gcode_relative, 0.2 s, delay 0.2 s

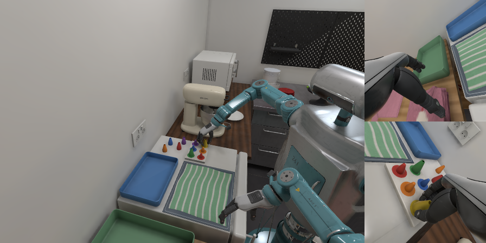R 424 -438 41, 0 0 -100, 100 9 0, 22, tips 15 26 124, 21 62 125, 4 63 126. L 446 130 151, 17 0 -99, -99 0 -17, 96, tips 15 12 123, 21 -106 124, 4 -106 125. Base. Camera 700 506 776, -12 -85 -51, -99 12 2

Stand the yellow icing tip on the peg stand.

T1 G91 G1 X-0.1 Y0.1 Z2.3 A0.0 B0.0 C0.0 S22.4
T1 M100 (thumb) -1.0 -6.1 1.0
T1 M100 (index) 0.1 4.2 1.0
T1 M100 (middle) 0.0 3.0 1.0
